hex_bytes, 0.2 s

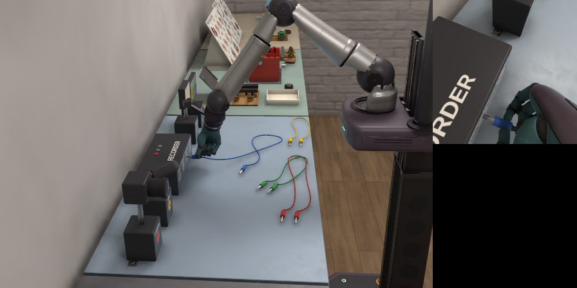R -98 824 1634, -38 84 -39, 10 46 88, 2, tips 17 35 105, 18 58 108, 6 45 63, -10 43 56, -22 42 51. Base. Camera 864, -2 42 91, 100 4 0

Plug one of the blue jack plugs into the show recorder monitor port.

80D804808800800800FFF8038277E880C7DC7EC800800800800800800800800800800800800
